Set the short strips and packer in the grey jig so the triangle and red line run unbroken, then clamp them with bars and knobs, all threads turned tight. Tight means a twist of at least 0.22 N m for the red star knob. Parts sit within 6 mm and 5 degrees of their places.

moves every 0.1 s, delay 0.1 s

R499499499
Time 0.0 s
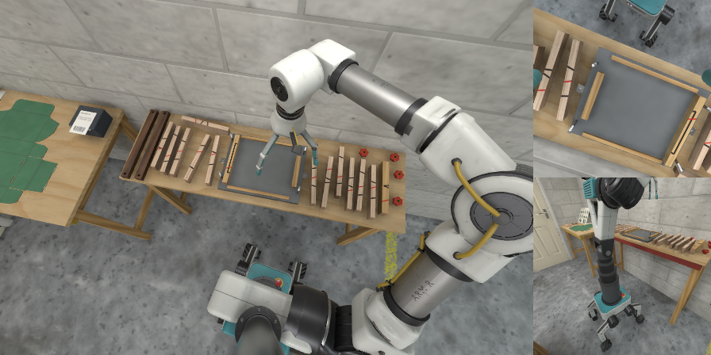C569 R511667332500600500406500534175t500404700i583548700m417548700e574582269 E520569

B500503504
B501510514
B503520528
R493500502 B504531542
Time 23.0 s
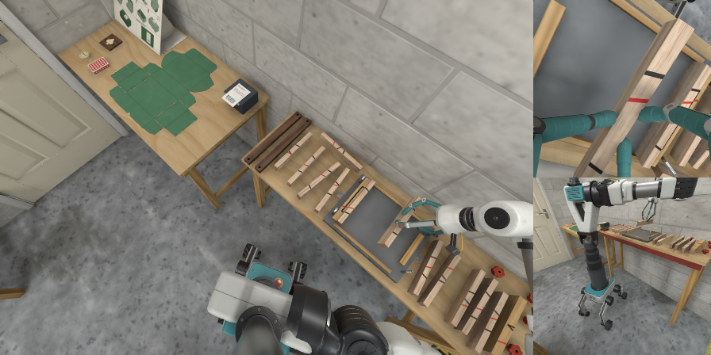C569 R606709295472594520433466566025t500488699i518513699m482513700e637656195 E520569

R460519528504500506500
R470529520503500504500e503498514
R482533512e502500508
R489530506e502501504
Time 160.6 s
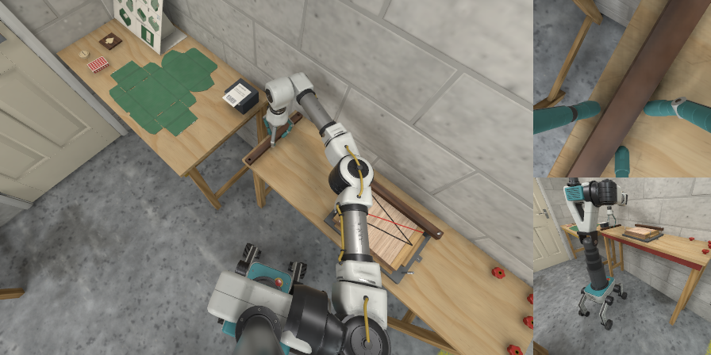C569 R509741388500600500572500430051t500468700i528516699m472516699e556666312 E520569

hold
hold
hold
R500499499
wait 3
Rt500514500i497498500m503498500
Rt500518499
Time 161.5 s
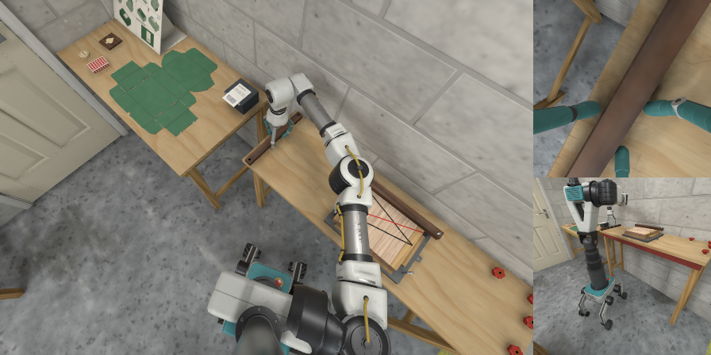C569 R509741388500600500572500430050t500469700i527516699m472516699e557666312 E520569

Rt500519498i498499500
Rt500522495i498497500m502497500
Rt500524493i498493499m503493499
Rt500526491i497488499m504488499
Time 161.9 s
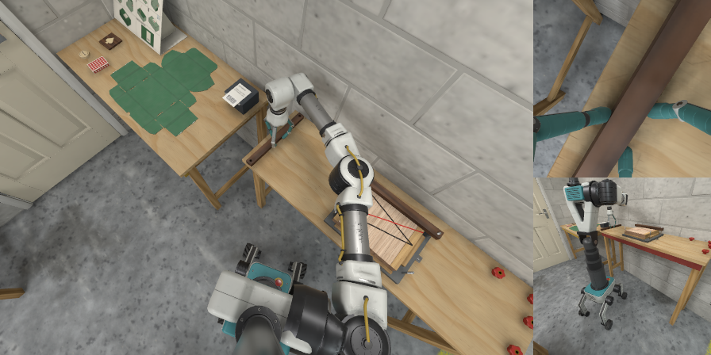C569 R509741388500600500572500430043t500483700i526521700m474521700e557666312 E520569

Rt500527490i496482498m505482498
Ri495476496m506476496
Ri493474495m508473495
hold
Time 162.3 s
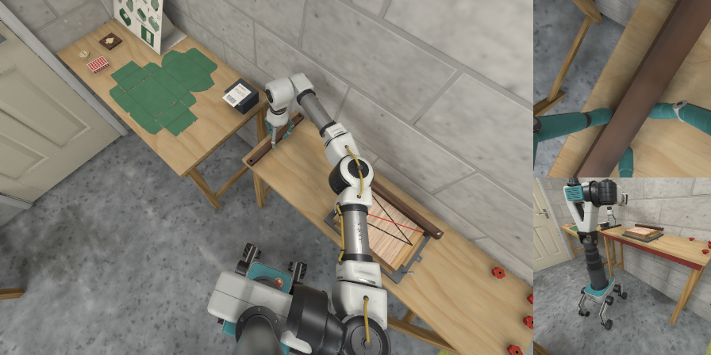C569 R509741388500600500572500430042t500483700i526519700m474519700e557666312 E520569

hold
R497487497
R495474495
R489457489
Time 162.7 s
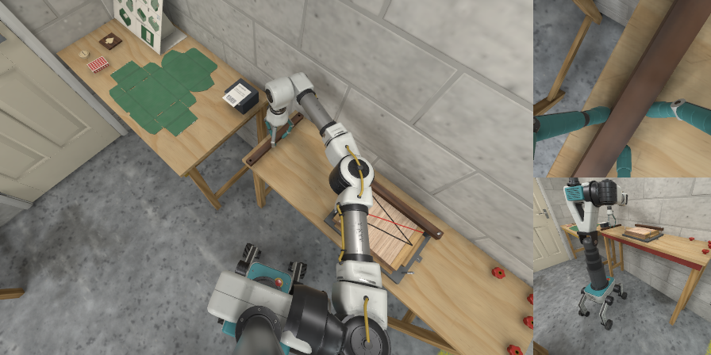C569 R509738387500600500571500430041t500481700i526517700m474517700e557664312 E520569

R484448482
R482443474500501500500
R486446468500504500500
R503460459500510500500
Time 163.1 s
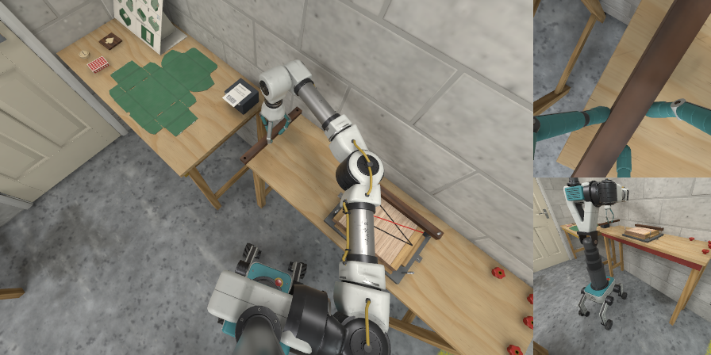C569 R504722381500600500571500430041t500480700i526517700m474517700e560658312 E520569

R520476452499516500500
R535490448499520500500
R541496448499521501500
R542499447499522501500
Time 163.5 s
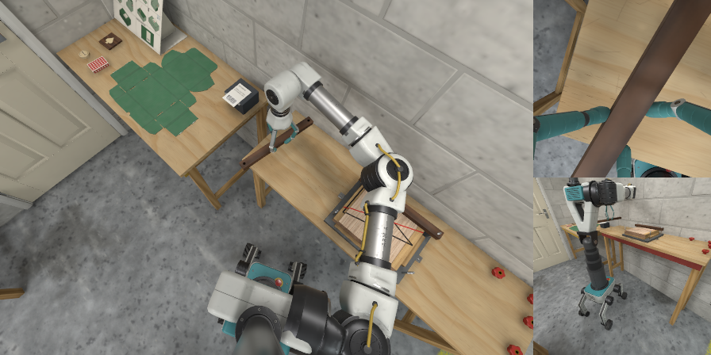C569 R513714363500600501554501416041t500480700i526517700m474517700e581655306 E520569

R542499447499522500500
R542499447498522500500
R541499448498522500500
R541500448498522500500
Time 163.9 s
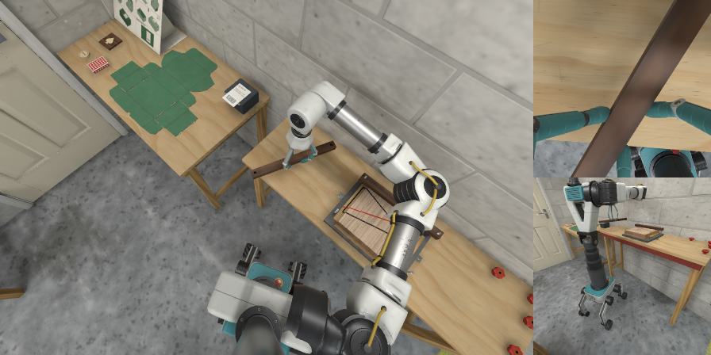C569 R526713347500600501533501406041t500480700i526517700m474517700e596656298 E520569

R541499448498522500500
R541499448498522500500
R541499448499522500500
R541499448499522500500
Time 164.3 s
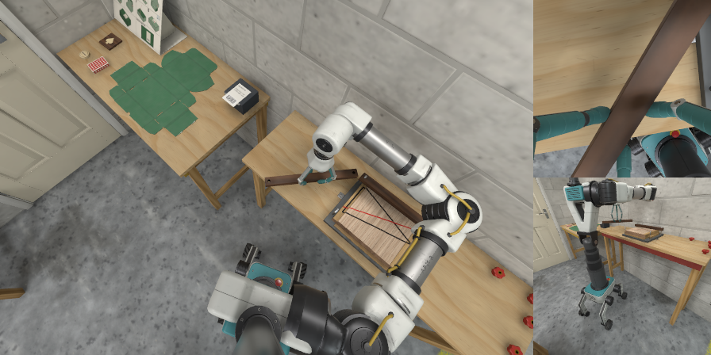C569 R541714329499600500506500400041t500480700i526517700m474517700e613658285 E520569

R541498448499522500500
R541498449498522500500
R541499449498521499500
R541499449498521499500
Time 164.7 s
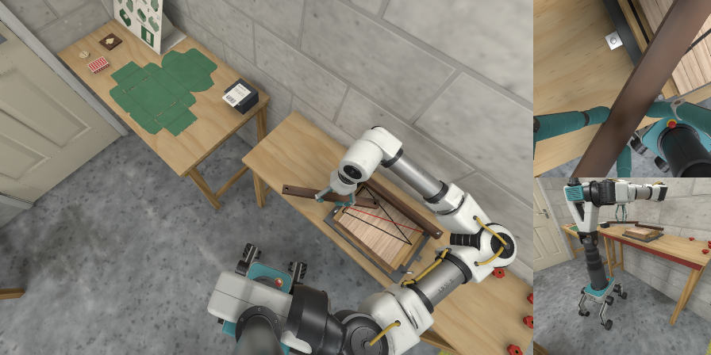C569 R558714309499600500476499403041t500480700i526517700m474517700e630660261 E520569

R541498449499521499500
R541498448499522500500
R541498448499522500500
R540499449499522500500
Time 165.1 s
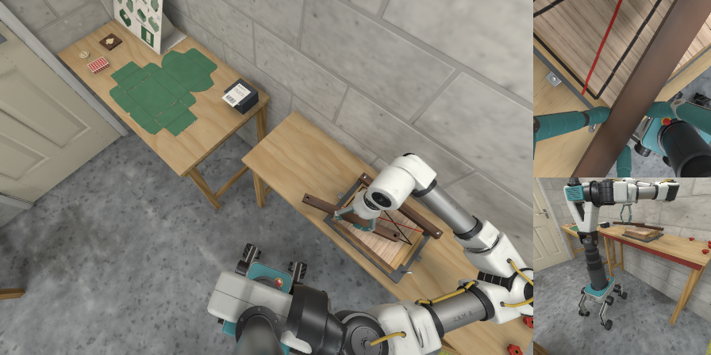C569 R571714293499600499454499411041t500480700i526517700m474517700e637660242 E520569

R539499451499521499500
R532501459499517499500
R523503469499513499500
R512503482
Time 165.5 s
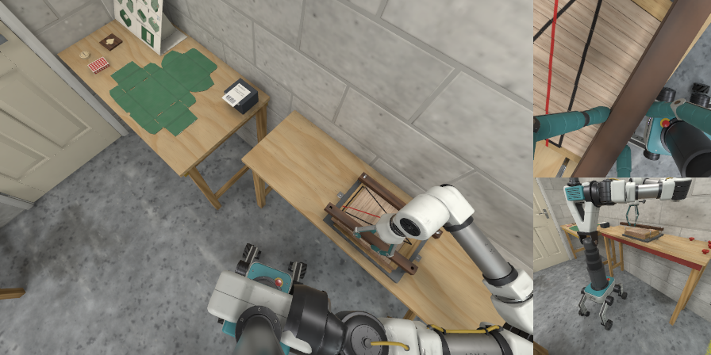C569 R584715276499600499433499426041t500480700i526517700m474517700e639658210 E520569

R505501493499503500500
R500499498
hold
hold
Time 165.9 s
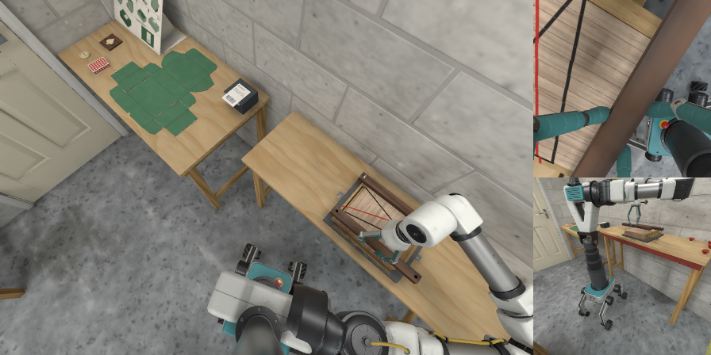C569 R586715274498600498431498427041t500480700i526517700m474517700e639658206 E520569

hold
hold
R498499501
hold
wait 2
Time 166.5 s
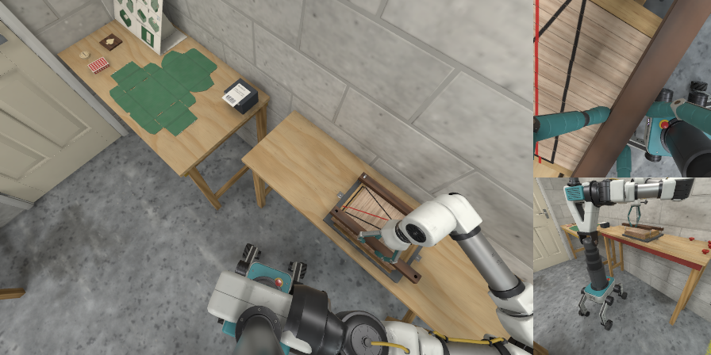C569 R586715274498600498431498427041t500480700i526517700m474517700e639658206 E520569

hold
R500499502
R502499505501500500500
R504500508
R506500509
R505501507
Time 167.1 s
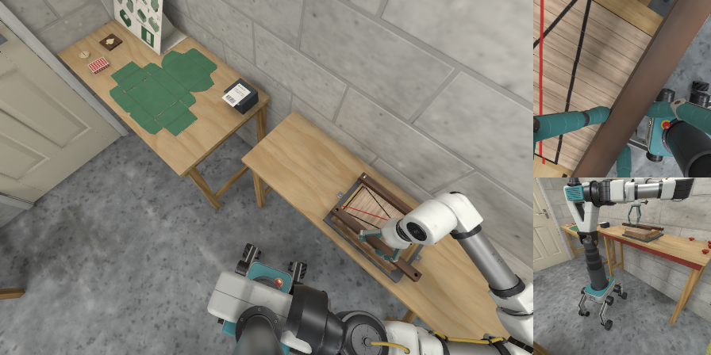C569 R587716276498600499431498427041t500480700i526517700m474517700e639658207 E520569

R503502505
R501502502
R500502501
R499503500
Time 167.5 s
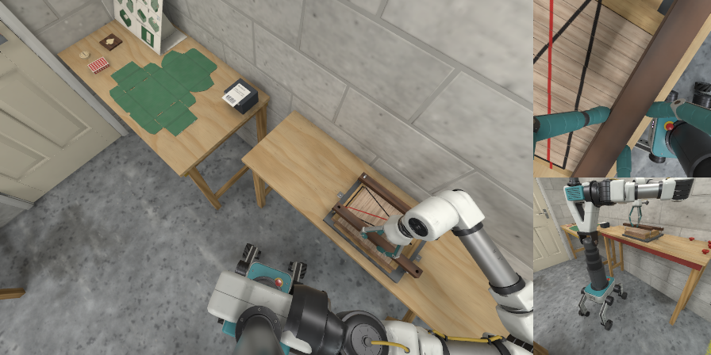C569 R589717278498600499431498427041t500480700i526517700m474517700e639659207 E520569

R499503499
R499503499
R499503499
R498504500
